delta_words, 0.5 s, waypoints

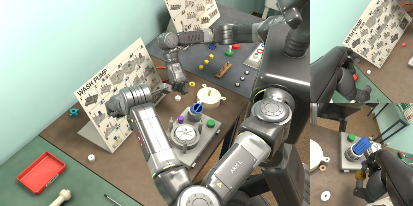R 111 985 1012, -1 100 1, 41 1 -91, 11, tips 17 28 107, 18 64 108, 6 45 63, -10 43 56, -22 42 51. L -84 784 675, 0 100 1, 49 1 -87, 41, tips 15 -8 117, 15 -85 118, 6 -43 74, -10 -40 66, -21 -39 59. Base. Camera 1927, 0 72 69, 100 -1 0

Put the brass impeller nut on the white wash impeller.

R right 12 up 31 near 186 tipleft 1 close 11t500506498i501492496m500500500r500499500l501499500 L near 1 open 1t500500500i500499500m500499499l500500500
